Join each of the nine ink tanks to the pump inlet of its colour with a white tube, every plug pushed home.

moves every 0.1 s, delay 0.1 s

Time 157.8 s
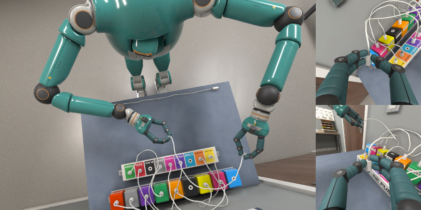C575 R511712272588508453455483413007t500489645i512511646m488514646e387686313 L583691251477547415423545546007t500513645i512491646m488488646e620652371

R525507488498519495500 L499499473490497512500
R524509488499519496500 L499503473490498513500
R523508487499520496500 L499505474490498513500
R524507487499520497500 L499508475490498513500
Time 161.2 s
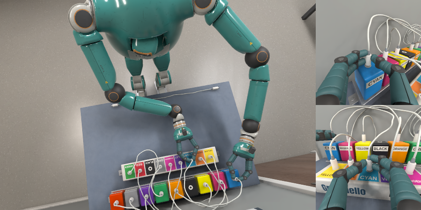C575 R538731249530499405405497470007t500489645i512511646m488514646e450711321 L582717230463500407407503537007t500513645i512491646m488488646e603683350

hold
hold
hold
R500505499t500520489i500484493m500483493 L500508500t500479490i500516493m500517493
R500506499t500521489i500483493 L500510500t500478489i500517492m500518492
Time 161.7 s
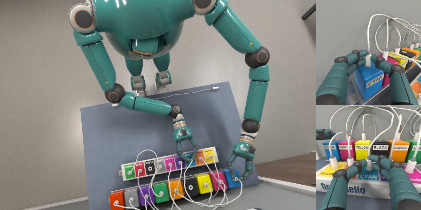C575 R538731249530500405405497470006t500489645i512511646m488514646e450712321 L582717230463500407407503537007t500513645i512491646m488488646e604683350

R500508499m500482493 L500512500502500500500
R499510499502500501500 L500513500
R499512500i500483492 L500515500503500499500
R499514500503500501500 L500513500
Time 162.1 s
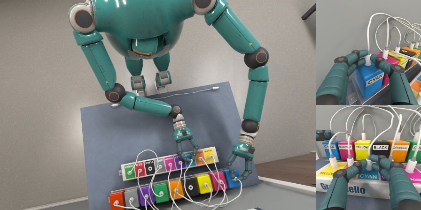C575 R538732249530500405405496470006t500490644i512511646m488514646e450712321 L582718230463500407407502537006t500512645i512491646m488487646e603684350

L500514500
R500512499 L500513500
R500507499501500500500e499499498 L500507500502500500500
R500502499500500500500 L500502499501500500500
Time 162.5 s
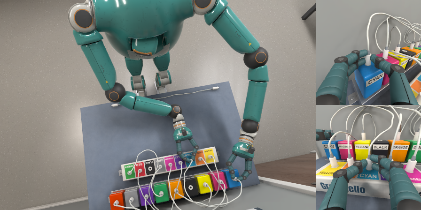C575 R538732249530500405405496470005t500490644i512511646m488514646e450712321 L582718230463500407407503537006t500512645i512491646m488487646e603684349

R500501499 L500501499
R500501499
hold
hold
R500501499t500518490i500484493m500484493 L500501500t500481490i500515493m500516493
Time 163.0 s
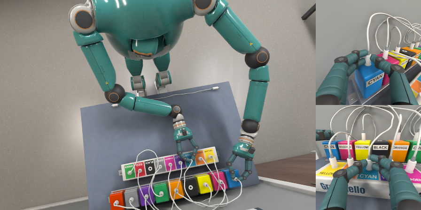C575 R538732249530500405405496470005t500490644i512511646m488514646e450711320 L582718230463501407407503537006t500512645i512491646m488487646e604684350

R500500499t500507496i500494497m500493497 L500500500t500492496i500505497m500507497
Rt500494500i500505500m500502500 Lt500504500i500494500m500497500
Rt500490501i500509500m500506500 Lt500509501i500490500m500493500
R499500503t500489502i500509501m500506501 L502500503t500509501i500489500m500493500
R498500508t500493501m500505500 L503500507i500493501
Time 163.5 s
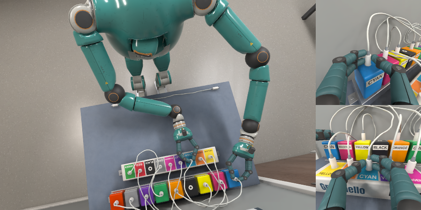C575 R538731249530500405405496470013t500485644i512515646m488516646e449711320 L582718230463501407407503537013t500516645i512486646m488485646e604684350

R496499513i500502500m500502500 L505499512t500502500m500498500
R495496517t500500499 L506497515
R494492521500498500500t500501500 L508493519501500499500i500501500
R492488523500495499500e477502496 L508489521502500497500
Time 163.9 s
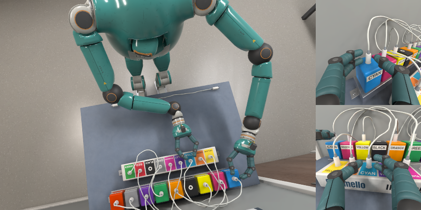C575 R536730253530500405405496470025t500478645i512520646m488520646e446713321 L584717234463501407407503537025t500521645i512479647m488480646e608682355

R491484522499491498500e469498492 L508485521503500494500
R489484520499487498500e464496491 L507485521505500492500
R486486519499484499500e456494490 L505487522507500490500
R482487518499482499500e451488489 L503489524508501489500
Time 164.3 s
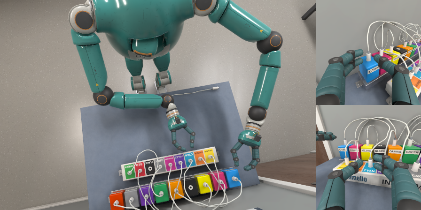C575 R533724263542499409409498459024t500479645i512520646m488520646e434713318 L587711243464508407407508537024t500521645i512480647m488480646e616675365

R479489517500480499500 L501493526508501489500
R478489515500480500500 L499494527508501489500
R476491515501480501500 L498497528509502489500
R476492514501480502500 L497497527509502489500
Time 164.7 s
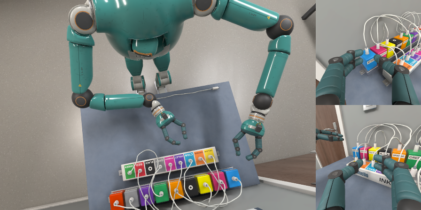C575 R524718271565498424424498435024t500479645i512520646m488520646e412706314 L588707254466525409410519539024t500521645i512480647m488480646e621665375

R475492513501480503500 L497499527509502489500
R475492513501481505500 L496500527509502489500
R475492513501482506500 L496500526510502489500
R476493513501482507500 L495501527510502490500
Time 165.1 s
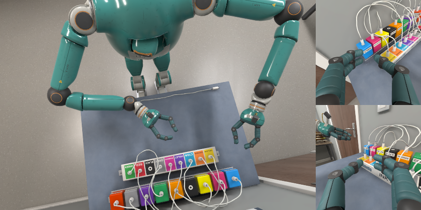C575 R514715277584503446446496416024t500479645i512520646m488520646e392694314 L587706265469542414415528544024t500521645i512480647m488480646e623653382

R475494512502482508500 L495502527510502490500
R475495513502482510500 L495503527511503491500
R475496513501483511500 L495503526511503491500
R475497513501484512500 L495504526511503491500
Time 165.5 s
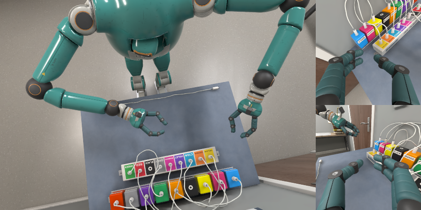C575 R503713283594515469470493405024t500479645i512520646m488520646e378683318 L585707277474558423421533551024t500521645i512480647m488480646e623643387

R475498513501485514500 L495505526511504491500
R475499513501486515500 L495505526511504491500
R475500512501488515500 L495506525511504492500
R475501512501489516500 L496506525511505492500
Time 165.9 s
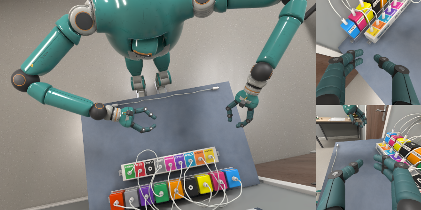C575 R492712289594534490493490401024t500479645i512520646m488520646e370674323 L583709289479573435428534561024t500521645i512480647m488480646e623640391

R476502512501489517500 L497507524511505492500
R476504512501490517500 L496508524511505492500
R476506511501491517500 L496509524511506493500
R476507511501492518500 L496510524511506493500
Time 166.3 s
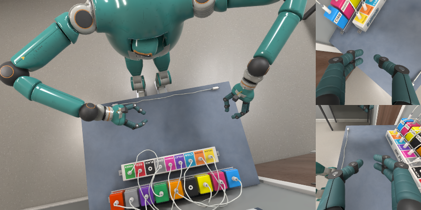C575 R481714294583556504511492401024t500479645i512520646m488520646e367662324 L582712299484584448436531571024t500521645i512480647m488480646e622639393

R477507511500493519500 L496511524512506494500
R477508511500493519500 L496511523511507494500
R477510511500494519500 L496512523511508494500
R477511511499494519500 L496513523511508494500
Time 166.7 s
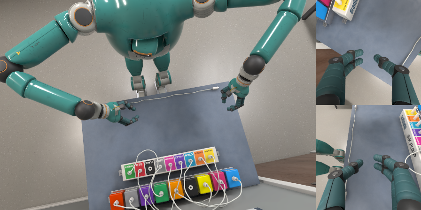C575 R470717299564576512523497403024t500479645i512520646m488520646e367655324 L580717310489593464446525581024t500521645i512480647m488480646e622639392

R478512510498495519500 L496513522511508494500e499498492
R478512511498496519500 L497513522510508494500e499499492
R479513512498496519500 L497513522510509495500
R479513512497496520500 L496514523510509496500
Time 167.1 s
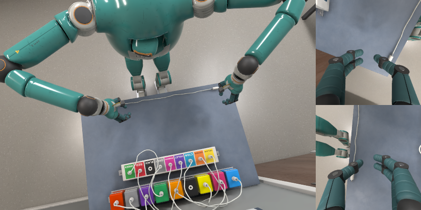C575 R460722303540591514530502405024t500479645i512520646m488520646e368652323 L579722320494598480459516590024t500521645i512480647m488480646e622639389

R480514512496497520500 L496514522510509496500
R480514513495498519500 L497515521510509495500
R482516515495498516500e508500492 L497516521509509496500
R484516516494499513500 L496516520507507497500
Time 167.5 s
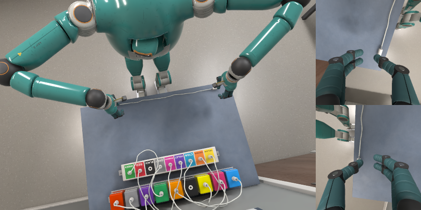C575 R450728308512599509533505406024t500479645i512520646m488520646e372651319 L577728330499600495472504596024t500521645i512480647m488480646e622641386

R489516516495499510500 L496515518505505498500
R494515515497500506500 L497514515503504498500
R497511511499500503500 L498510510
R498508507 L499507507
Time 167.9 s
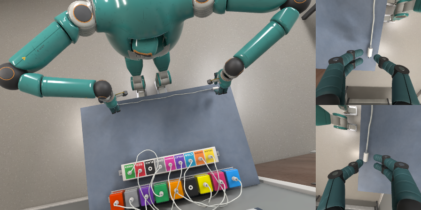C575 R445735315497600502534503406024t500479645i512520646m488520646e375654317 L576735338502600503480497598024t500521645i512480647m488480646e622643383

R500504504 L500503503
hold
L500500500
hold
